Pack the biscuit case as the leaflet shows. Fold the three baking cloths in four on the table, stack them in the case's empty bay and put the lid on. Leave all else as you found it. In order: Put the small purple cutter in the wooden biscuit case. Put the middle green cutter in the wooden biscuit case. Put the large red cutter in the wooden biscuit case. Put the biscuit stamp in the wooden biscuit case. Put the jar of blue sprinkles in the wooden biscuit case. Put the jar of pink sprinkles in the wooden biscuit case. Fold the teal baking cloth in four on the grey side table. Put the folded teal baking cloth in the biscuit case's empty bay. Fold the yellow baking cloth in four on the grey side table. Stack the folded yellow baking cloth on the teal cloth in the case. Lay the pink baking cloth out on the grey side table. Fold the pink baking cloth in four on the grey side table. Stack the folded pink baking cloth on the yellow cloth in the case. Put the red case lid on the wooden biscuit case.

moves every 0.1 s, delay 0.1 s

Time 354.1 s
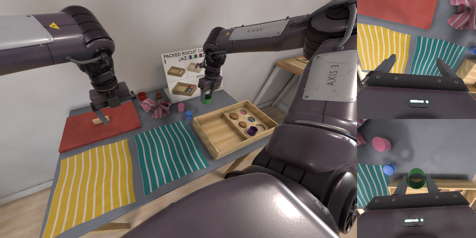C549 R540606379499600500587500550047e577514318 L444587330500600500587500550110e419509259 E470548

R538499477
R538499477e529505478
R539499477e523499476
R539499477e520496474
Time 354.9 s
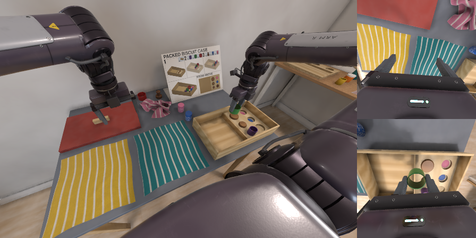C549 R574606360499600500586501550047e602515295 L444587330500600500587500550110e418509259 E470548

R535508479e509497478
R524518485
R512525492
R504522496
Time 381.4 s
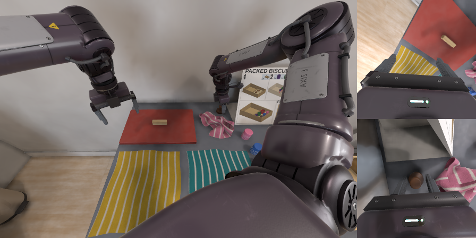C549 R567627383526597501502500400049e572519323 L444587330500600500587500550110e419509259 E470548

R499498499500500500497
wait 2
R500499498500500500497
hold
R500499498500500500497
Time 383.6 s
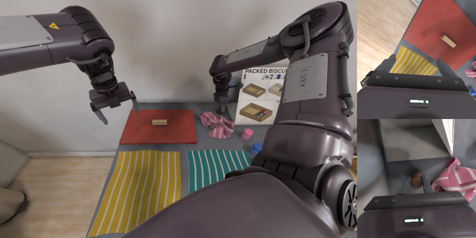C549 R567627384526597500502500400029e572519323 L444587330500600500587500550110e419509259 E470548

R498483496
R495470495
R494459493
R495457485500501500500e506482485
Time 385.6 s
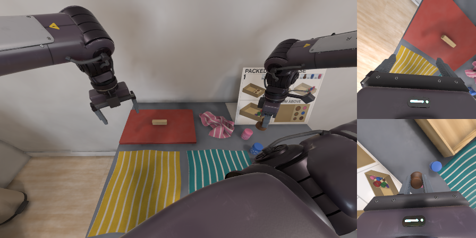C549 R599604334520597484437500422029e600503280 L444587330500600500587500550110e419510259 E470548

R535500487500516499500
R535500486500516500500
R535499486500516500500
R535499486500516500500
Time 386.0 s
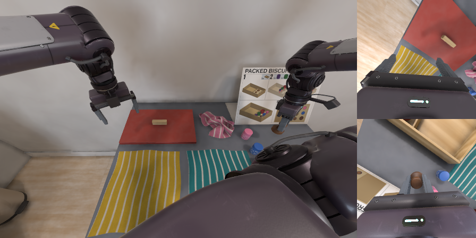C549 R615605329515597479420500440029e601503276 L444587330500600500587500550110e418510259 E470548

R534499485500516500500
R532499483500516499500
R530499481500516499500
R529499479500516499500
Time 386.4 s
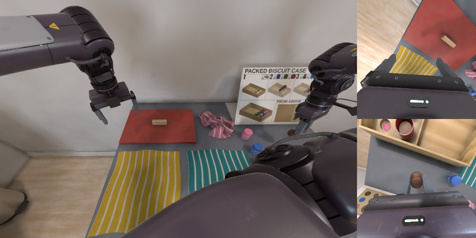C549 R630605322510597476407500462029e602504274 L444587330500600500587500550110e418510259 E470548

R528500476500515500500
R529500471501511500500
R530499466501506500500
R528498460500504499500
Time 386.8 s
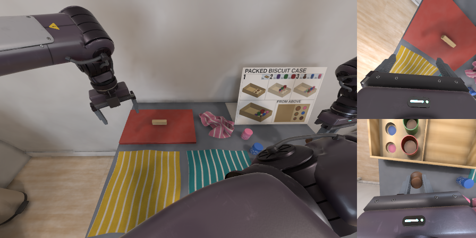C549 R643605311504597475402500481029e603505270 L444587330500600500587500550110e418510259 E470548

R525499457500503499500
R523499456500503500500
R521499456500504500500e501500483
R520499455500504500500e501501483
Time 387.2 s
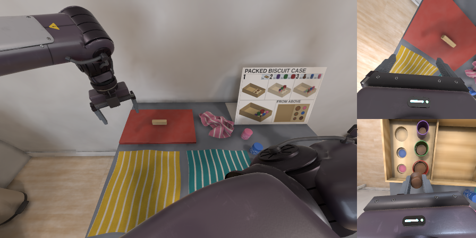C549 R654605293503597475401500486029e603504263 L444587330500600500587500550110e418510259 E470548

R519499454500503500500e500501485
R519499454500503499500
R519499455500504499500
R519503456500504500500
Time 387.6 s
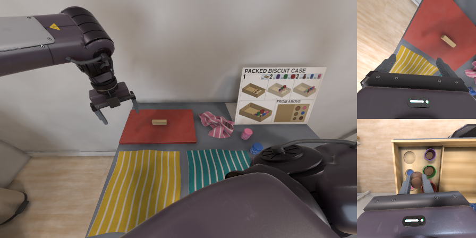C549 R663605273502597475400500492029e602504255 L444587330500600500587500550110e418510260 E470548

R518510460500503500500
R512521473499502500500
R505528488
R501524496
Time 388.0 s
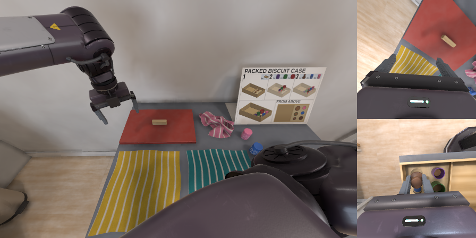C548 R669612259500597474400499496029e605507252 L444587331500600500587500550110e418510260 E470548

R500515499e506510496
R499506499
hold
hold
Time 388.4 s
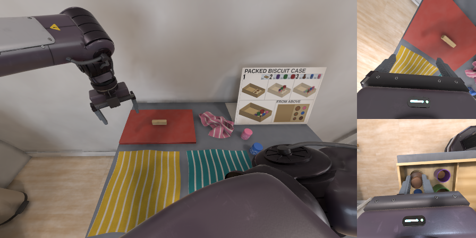C549 R669618259501596474400500496029e608512251 L444587330500600500587500550110e418510260 E470548

hold
R500501499
R500503499
R499505499
R499506498
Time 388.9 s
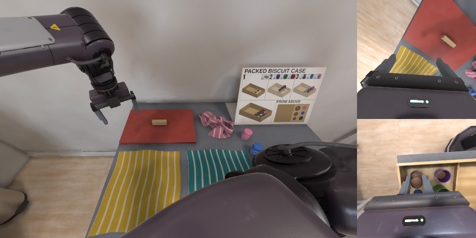C549 R670619259501596474400500496029e608512251 L444587331500600500587500550110e418510260 E470548

R499506498
R500505499
R500505499
R500505499
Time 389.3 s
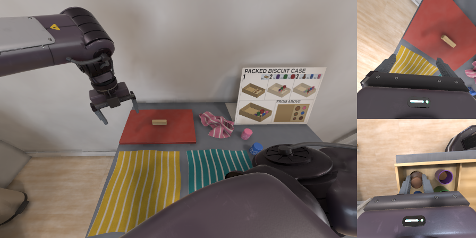C549 R670621259501596474400500496029e609514251 L444587331500600500587500550110e418510260 E470548

R499504499
R499503499
R500503499
hold
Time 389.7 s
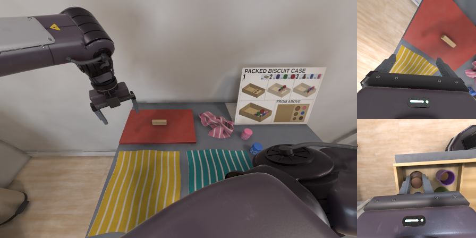C549 R670623259501596474400500496029e610515251 L444587331500600500587500550110e418510260 E470548

hold
hold
R500501499
R500500499501500500511
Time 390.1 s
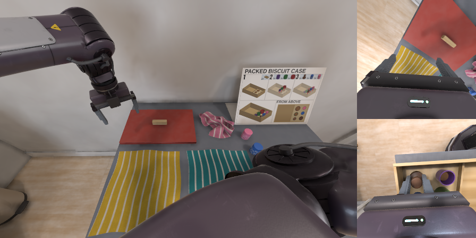C549 R670623259501596474400500496029e610515251 L444588331500600500587500550110e419510260 E470548

hold
hold
hold
hold
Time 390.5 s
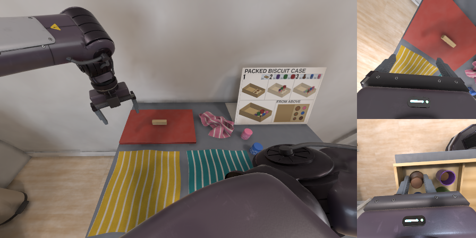C549 R670623259501597474400500496040e610515251 L444587331500600500587500550110e418510260 E470548

hold
R499499499
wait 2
R500492500
R499483501
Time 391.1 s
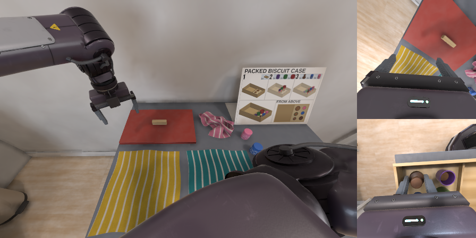C549 R670623259501597474400500496040e609515251 L444587331500600500587500550110e418510260 E470548

R498470502
R496462506
R489468519501500500500
R481481532502500500518e493491504
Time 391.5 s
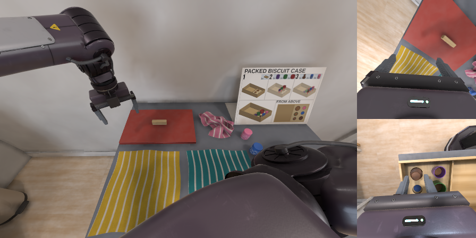C549 R668610262501597475400500496040e605508252 L444587331500600500587500550110e418510260 E470548

R477492540502501500500e497497503
R476498542502501500500
R475501542503500501500
R473501541503500501500
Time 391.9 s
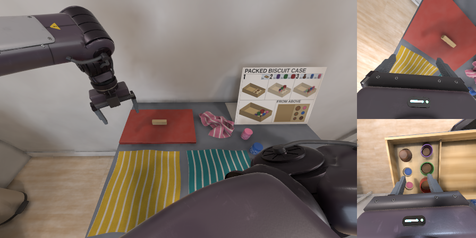C549 R658607280501597477400500497058e603505253 L444587331500600500587500550110e418510260 E470548

R470500539503501500500
R468500537503501500500
R464500533e504504502
R461501529502500500500
